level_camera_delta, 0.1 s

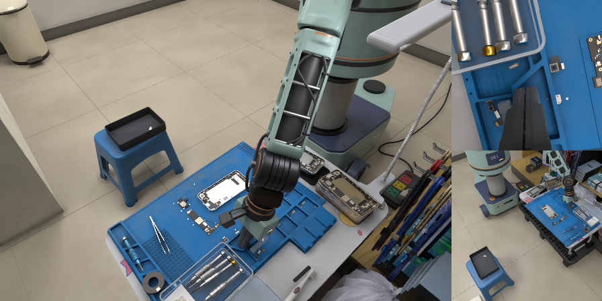R 26 662 337, -27 94 -20, -63 -1 78, 0. Camera 1083, -1 71 70, 100 1 0

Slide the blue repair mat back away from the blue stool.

R518501478499500500500
